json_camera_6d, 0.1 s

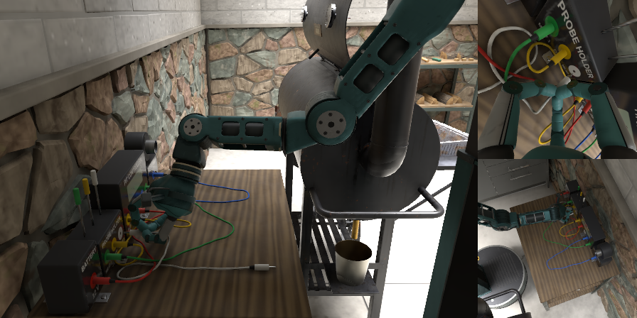R -201 156 787, -61 72 32, -37 -62 69, 0, tips 0 -10 138, 4 3 134, -9 5 138. Base. Camera 1354, -2 -93 -37
{"arm": {"position": [-0.201, 0.156, 0.787], "rotation": [-0.698, -0.309, -0.646, -0.367, -0.620, 0.693], "gripper": 0.000, "thumb": [0.000, -0.010, 0.138], "index": [0.004, 0.003, 0.134], "middle": [-0.009, 0.005, 0.138]}, "base": [0.000, 0.000, 0.000]}

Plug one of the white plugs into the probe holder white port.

{"arm": {"position": [-0.207, 0.156, 0.787], "rotation": [-0.700, -0.307, -0.645, -0.364, -0.623, 0.692], "gripper": 0.012, "thumb": [0.000, 0.009, 0.121], "index": [-0.014, -0.008, 0.116], "middle": [0.015, -0.009, 0.113]}, "base": [0.000, 0.000, 0.000]}
